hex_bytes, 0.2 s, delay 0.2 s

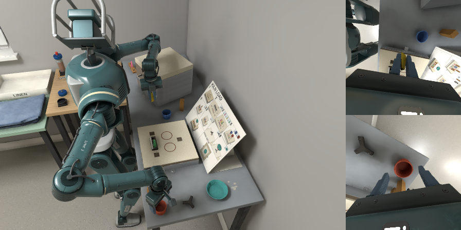R -53 963 473, 1 100 0, -60 1 -80, 78. L -111 822 1010, 1 100 2, 97 -1 23, 14. Base. Camera 1038, 0 69 73, 100 0 0

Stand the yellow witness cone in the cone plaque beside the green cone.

80080080080080080049D5E77A0926800800800EB3800800800
